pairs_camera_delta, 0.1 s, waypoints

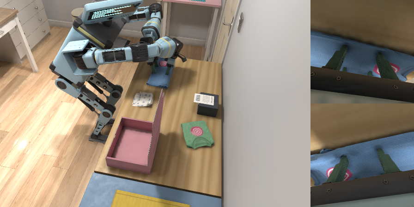R 90 -233 1653, -20 66 72, -21 69 -69, 66. L 4 -245 1662, 29 71 64, 22 -70 68, 66. Base. Camera 1813, 4 -70 -71

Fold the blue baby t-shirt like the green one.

R: position x=-1 y=+3 z=+4 | L: position x=+1 y=+3 z=+3 | base forward=+0 left=+0 turn_left=+0.0
